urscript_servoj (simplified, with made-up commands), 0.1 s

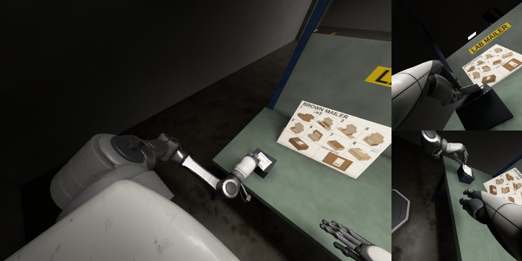R joints 73 91 -119 139 31 -24 41, 415 -304 997, -8 -11 -99, 61 78 -14, 39, tips 30 105 101, 29 155 104, 5 165 110, -19 156 105. L joints 31 35 -83 97 -62 -77 114, 590 76 963, 83 -4 -56, -56 3 -83, 0, tips 17 -42 134, 25 -55 135, 6 -56 135, -11 -51 131. Torso joints 865. Base. Camera 114 54 1565, 51 48 -72, 69 -73 0
right: servoj([1.2767, 1.5841, -2.0792, 2.4219, 0.5334, -0.4199, 0.7164])
right: rq_move(159)
right: set_thumb([0.030, 0.105, 0.101])
right: set_index([0.029, 0.155, 0.104])
right: set_middle([0.005, 0.165, 0.110])
right: set_ring([-0.019, 0.156, 0.105])
left: servoj([0.5419, 0.6079, -1.4411, 1.6900, -1.0793, -1.3392, 1.9820])
left: rq_move(255)
left: set_thumb([0.017, -0.042, 0.134])
left: set_index([0.025, -0.055, 0.135])
left: set_middle([0.006, -0.056, 0.135])
left: set_ring([-0.011, -0.051, 0.131])
set_torso([0.865])
set_base([0.000, 0.000, 0.0000])

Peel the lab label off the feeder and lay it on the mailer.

right: servoj([1.2705, 1.5817, -2.0767, 2.4190, 0.5270, -0.4190, 0.7206])
right: rq_move(158)
right: set_thumb([0.030, 0.104, 0.102])
right: set_index([0.028, 0.154, 0.105])
right: set_ring([-0.019, 0.157, 0.105])
left: servoj([0.5592, 0.6271, -1.4228, 1.7620, -1.0453, -1.3489, 1.9225])
left: set_thumb([0.016, -0.044, 0.133])
left: set_index([0.025, -0.054, 0.134])
left: set_middle([0.006, -0.055, 0.135])
left: set_ring([-0.011, -0.052, 0.132])
set_torso([0.866])
set_base([0.000, 0.000, 0.0001])
